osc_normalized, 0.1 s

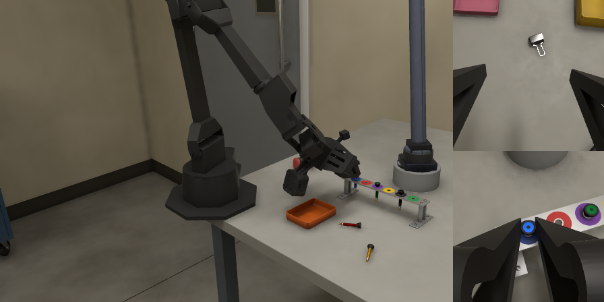R 70 -153 60, -38 63 -68, 86 51 -1, 11. L 324 524 193, 45 -48 -75, -71 -71 2, 66. Camera 986 -307 479, -92 -12 -36, -10 99 -7

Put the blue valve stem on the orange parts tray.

[-0.002, 0.004, 0.059, 0.004, 0.004, 0.001, 0.98, 0.000, 0.000, 0.000, 0.000, 0.000, 0.000, -1.00]
